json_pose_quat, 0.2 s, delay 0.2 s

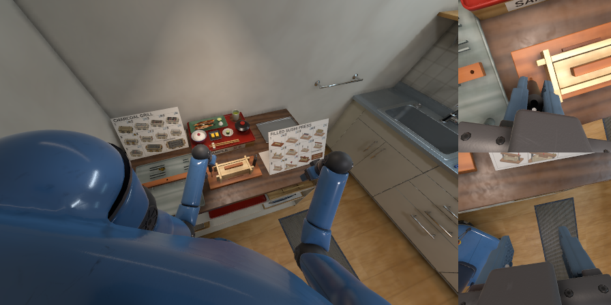R 550 -180 1108, 30 2 -95, 63 -76 18, 64. L 473 317 1001, 33 9 -94, 24 -97 -1, 21. Base. Head 24 54. Camera 97 30 1742, 54 24 -81, 41 -91 0
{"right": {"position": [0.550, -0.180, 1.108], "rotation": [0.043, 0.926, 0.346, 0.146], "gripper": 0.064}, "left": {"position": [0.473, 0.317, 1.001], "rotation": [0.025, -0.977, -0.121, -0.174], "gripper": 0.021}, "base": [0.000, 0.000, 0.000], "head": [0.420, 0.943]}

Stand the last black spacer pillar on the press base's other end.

{"right": {"rotation": [0.043, 0.926, 0.346, 0.147]}, "left": {"position": [0.472, 0.317, 0.936], "rotation": [0.025, -0.977, -0.121, -0.175], "gripper": 0.000}}
